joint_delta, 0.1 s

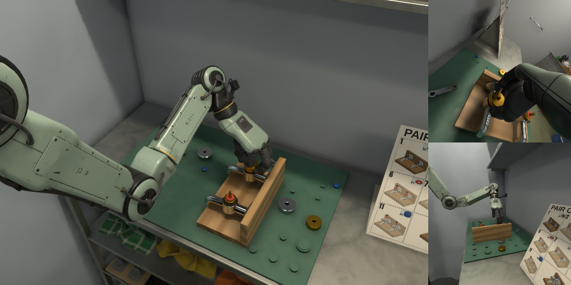R joints -9 22 89 -40 -111 82, 619 -44 118, 1 0 -100, 2 -100 0, 39, tips 19 26 149, 31 85 150, 8 85 150, -13 52 67. Torso joints 755. Base. Camera 7 -443 841, 56 49 -66, 64 -77 -3

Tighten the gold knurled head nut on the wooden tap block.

R500492513501511477502t500499500i500501500m500500500r500498505 B500500500
